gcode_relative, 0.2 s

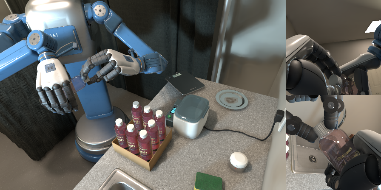R 760 95 279, 27 7 -96, 94 21 28, 0, tips 22 58 174, 31 72 176, 6 67 176, -17 70 173, -38 74 155. L 718 182 375, 18 -93 -31, -41 22 -89, 17, tips 15 -48 176, 34 -84 177, 9 -89 177, -14 -61 79, -31 -60 72. Camera 1330 310 749, -76 9 -64, 19 98 -10

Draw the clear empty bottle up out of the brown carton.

T1 G91 G1 X-0.1 Y0.1 Z0.0
T1 M100 (middle) -0.5 -1.6 -0.3
T1 M100 (little) 0.2 -1.2 -0.7
T2 G91 G1 X-1.1 Y-0.6 Z0.6 A-2.1 B10.0 C3.0 S1.7
T2 M100 (thumb) 1.3 0.4 0.0
T2 M100 (index) 0.7 -1.5 0.2
